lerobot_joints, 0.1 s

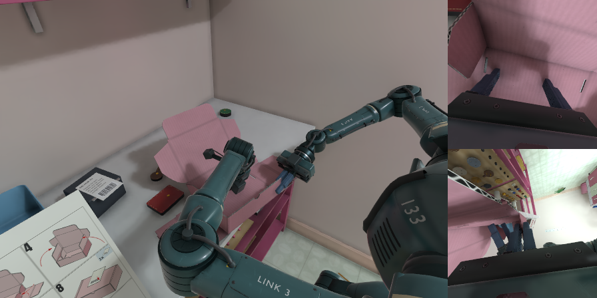R joints 90 66 -114 117 -27 25 -86, 405 -107 812, 15 89 -43, -99 16 -1, 6. L joints 89 15 -94 87 -105 79 -115, 523 4 797, 27 -4 -96, -16 -99 0, 90. Torso joints 247. Base. Camera 181 413 1359, 52 -62 -58, -78 -63 -2
{"right_j1.pos": 89.7, "right_j2.pos": 65.6, "right_j3.pos": -113.8, "right_j4.pos": 117.0, "right_j5.pos": -26.6, "right_j6.pos": 25.0, "right_j7.pos": -86.1, "right_grip.pos": 6, "left_j1.pos": 89.2, "left_j2.pos": 15.3, "left_j3.pos": -93.8, "left_j4.pos": 86.9, "left_j5.pos": -105.0, "left_j6.pos": 78.7, "left_j7.pos": -115.4, "left_grip.pos": 82, "t1.pos": 247.5, "forward.pos": 0.0, "left.pos": 0.0, "turn_left.pos": 0.0}

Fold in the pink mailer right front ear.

{"right_j1.pos": 89.6, "right_j2.pos": 64.8, "right_j3.pos": -113.7, "right_j4.pos": 116.7, "right_j5.pos": -26.5, "right_j6.pos": 25.0, "right_j7.pos": -86.1, "right_grip.pos": 15, "left_j1.pos": 88.2, "left_j2.pos": 15.3, "left_j3.pos": -94.2, "left_j4.pos": 86.4, "left_j5.pos": -105.0, "left_j6.pos": 77.7, "left_j7.pos": -115.5, "left_grip.pos": 82, "t1.pos": 246.8, "forward.pos": 0.0, "left.pos": 0.0, "turn_left.pos": 0.0}
